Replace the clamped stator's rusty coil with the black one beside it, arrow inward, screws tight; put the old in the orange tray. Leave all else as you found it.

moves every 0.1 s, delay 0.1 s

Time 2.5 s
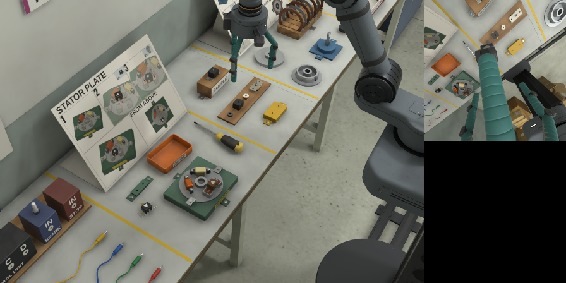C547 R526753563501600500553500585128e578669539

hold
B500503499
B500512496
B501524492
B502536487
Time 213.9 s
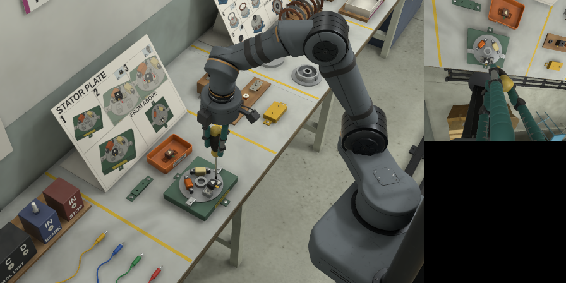C547 R505766497496600507449492586038e561667484

R501500500501445500500
R501500500501449500500
R501504500500468500500
R501507500500492500500
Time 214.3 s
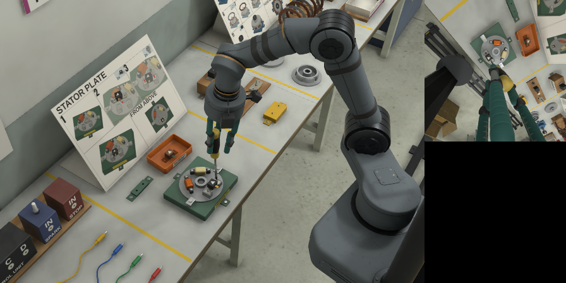C547 R505766497492600502404492527038e563667485

R500505500500521500500
R499502499499543500500
R498501499499553499500
R498501499499555499500
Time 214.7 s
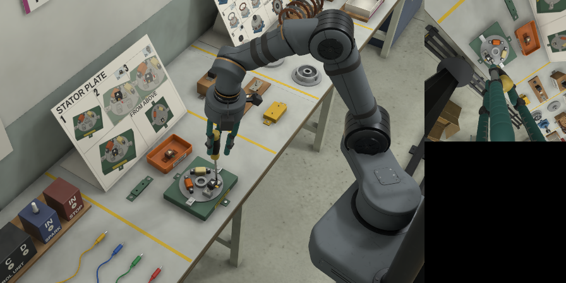C547 R505768497493600506421491561038e560667484

R499501500499555500500
R500501501498555501500e492504501
R500502501498555501500
R499502501499555500500
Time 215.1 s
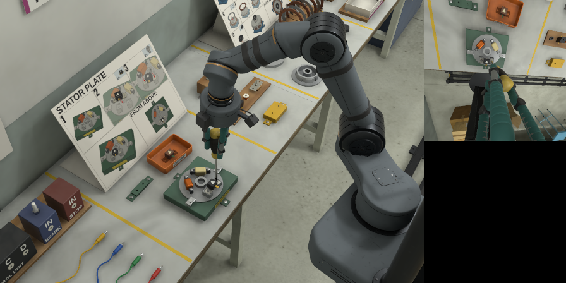C547 R504768497499600508492492599038e556668483

R499502501499555500500
R500502501499555500500
R500502501499555500500
R500502501499555500500e494506506
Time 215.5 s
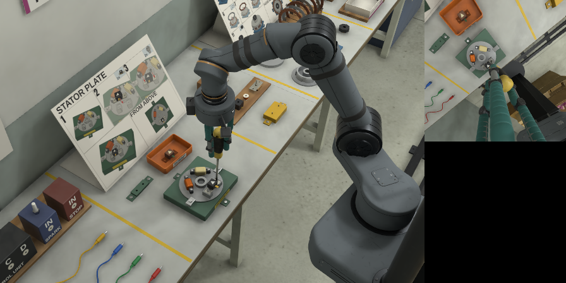C547 R504767498505600506567492574038e552669484

R501502501499555500500
R501502501499555501500
R501502501499555500500
R501502501499555500500
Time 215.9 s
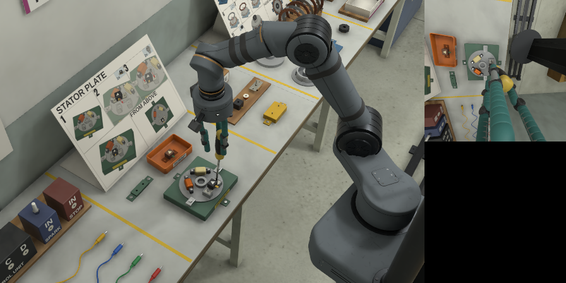C547 R504767499508600500600492500038e551671487

R501502501499555500500
R502502501499555500500
R501502500499555500500
R501502500500555500500
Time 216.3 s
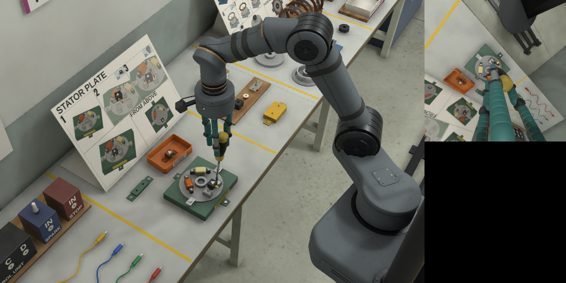C547 R505768499505600494568492427038e553670488

R501502499500555500500
R501502500499555500500e510498502
R500502500499555500500
R500502500499551500500
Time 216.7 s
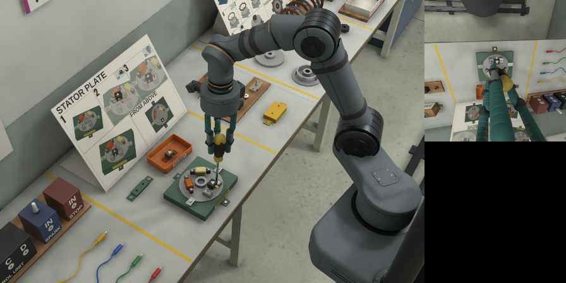C547 R506768499499600492493492401038e557668488

R499502500500532500500
R499501500
hold
hold
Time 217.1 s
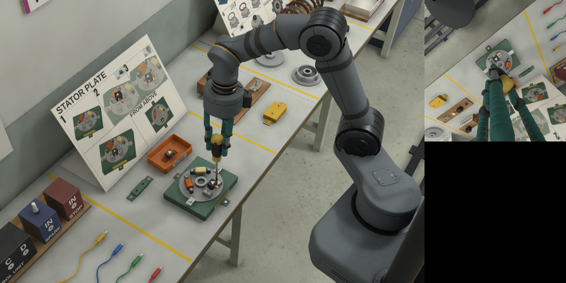C547 R506768498496600493455492411038e558667488

hold
hold
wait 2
R499501501500500500500
hold
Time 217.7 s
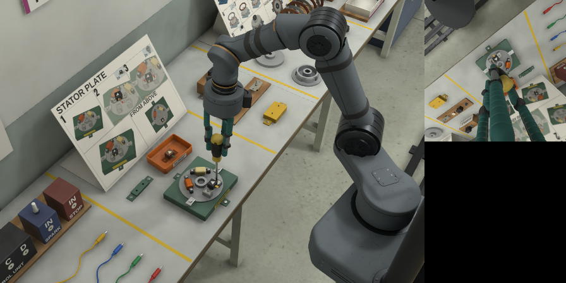C547 R506768498496600493456492411038e558667488

hold
R500501500
hold
hold
